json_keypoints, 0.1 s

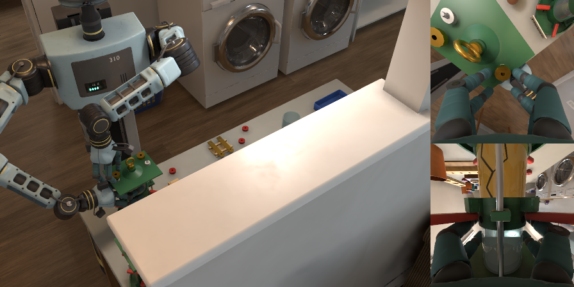R 415 -36 155, -15 97 -21, -99 -15 0, 68, tips 19 -42 131, 19 43 131, -19 38 131, -19 -38 131. L 413 -99 244, 0 0 -100, 83 -55 0, 32, tips 19 24 131, 19 -24 131, -19 -23 131, -19 23 131. Base. Camera 1429 -202 1343, -64 29 -71, 42 91 -2
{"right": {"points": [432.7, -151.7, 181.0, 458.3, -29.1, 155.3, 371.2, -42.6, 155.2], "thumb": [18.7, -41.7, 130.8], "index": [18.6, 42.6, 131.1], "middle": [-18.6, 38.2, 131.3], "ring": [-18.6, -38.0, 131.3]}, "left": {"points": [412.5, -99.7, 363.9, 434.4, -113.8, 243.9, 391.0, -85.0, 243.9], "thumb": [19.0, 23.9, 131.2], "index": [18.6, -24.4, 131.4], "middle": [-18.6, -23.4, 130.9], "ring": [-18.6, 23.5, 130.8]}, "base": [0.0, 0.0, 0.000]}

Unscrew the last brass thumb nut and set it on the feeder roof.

{"right": {"points": [432.7, -152.0, 180.8, 450.9, -30.4, 155.7, 378.5, -41.6, 155.6], "thumb": [17.7, -7.6, 124.6], "index": [22.6, -7.3, 114.0], "middle": [-14.6, -7.8, 113.3], "ring": [-14.6, 8.0, 114.3]}, "left": {"points": [407.8, -95.3, 364.3, 420.5, -111.4, 244.3, 395.6, -78.4, 244.3], "thumb": [19.0, 18.9, 131.2], "index": [18.6, -18.4, 131.3], "middle": [-18.6, -19.3, 130.8], "ring": [-18.6, 19.3, 130.8]}, "base": [-0.2, -0.1, 0.000]}
